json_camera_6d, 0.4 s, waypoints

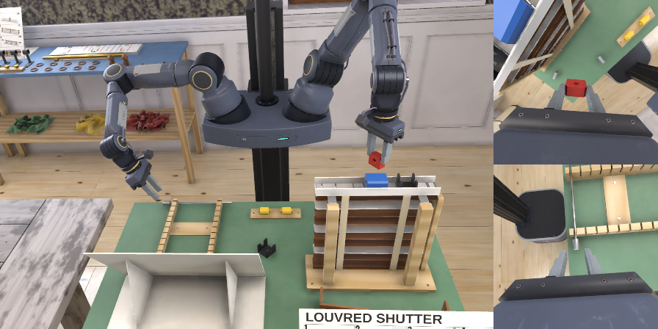R -316 97 1522, 53 70 48, -6 59 -80, 34. L 361 -26 1196, 7 81 59, -55 -46 70, 40. Base. Camera 1019, -7 -80 -59
{"right": {"position": [-0.316, 0.097, 1.522], "rotation": [0.848, -0.393, -0.357, -0.064, 0.592, -0.803], "gripper": 0.034}, "left": {"position": [0.361, -0.026, 1.196], "rotation": [-0.836, 0.366, -0.410, -0.545, -0.464, 0.698], "gripper": 0.040}, "base": [0.000, 0.000, 0.000]}

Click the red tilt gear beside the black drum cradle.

{"right": {"position": [-0.316, 0.097, 1.522], "rotation": [0.848, -0.392, -0.357, -0.064, 0.592, -0.803], "gripper": 0.034}, "left": {"position": [0.406, -0.063, 1.133], "rotation": [-0.960, 0.215, -0.181, -0.272, -0.554, 0.787], "gripper": 0.030}, "base": [0.000, 0.000, 0.000]}
